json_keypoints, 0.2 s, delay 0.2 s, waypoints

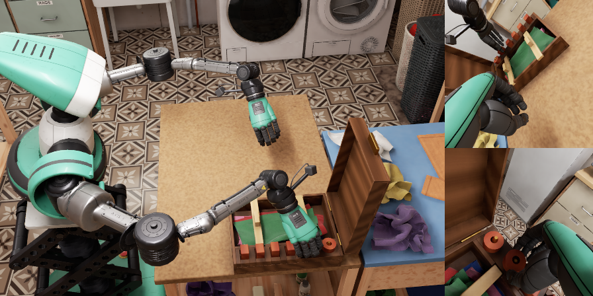R 671 -396 88, 21 6 -98, 28 -96 0, 30, tips 15 24 124, 21 70 125, 4 68 125, -12 63 121, -28 65 110. L 643 -30 141, 24 -8 -97, 9 99 -6, 4, tips 15 -38 125, 21 -56 125, 4 -56 125, -12 -57 121, -27 -59 109. Base. Camera 333 -1077 1171, 12 71 -70, 98 -20 -4
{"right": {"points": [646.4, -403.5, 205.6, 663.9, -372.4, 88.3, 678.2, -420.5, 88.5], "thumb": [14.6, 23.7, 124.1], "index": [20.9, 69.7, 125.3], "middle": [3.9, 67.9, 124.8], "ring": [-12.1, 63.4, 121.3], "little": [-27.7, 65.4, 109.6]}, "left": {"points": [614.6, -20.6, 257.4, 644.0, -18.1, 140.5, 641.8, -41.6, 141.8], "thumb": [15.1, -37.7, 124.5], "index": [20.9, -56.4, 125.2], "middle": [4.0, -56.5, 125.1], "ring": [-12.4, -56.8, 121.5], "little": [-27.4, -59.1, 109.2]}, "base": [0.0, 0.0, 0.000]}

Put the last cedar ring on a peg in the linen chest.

{"right": {"points": [646.9, -403.4, 198.3, 665.6, -378.8, 80.9, 676.3, -413.3, 80.9], "thumb": [15.3, 39.6, 120.2], "index": [20.6, 59.3, 123.1], "middle": [4.3, 63.1, 123.1], "ring": [-12.2, 63.3, 121.3], "little": [-27.7, 65.3, 109.6]}, "left": {"points": [614.4, -20.7, 257.6, 643.8, -18.0, 140.7, 641.7, -41.7, 142.0], "thumb": [15.2, -37.4, 124.6], "index": [21.2, -56.7, 125.0], "middle": [4.0, -56.7, 125.2], "ring": [-12.5, -56.8, 121.5], "little": [-27.3, -59.5, 109.1]}}
